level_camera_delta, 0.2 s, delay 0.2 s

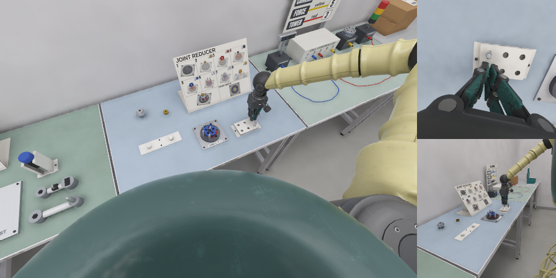R 234 790 611, 0 100 0, -97 0 -25, 5. Base. Head -12 60. Camera 853, 0 86 51, 100 0 0

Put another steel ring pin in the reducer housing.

R499495500500500500495 B500500500
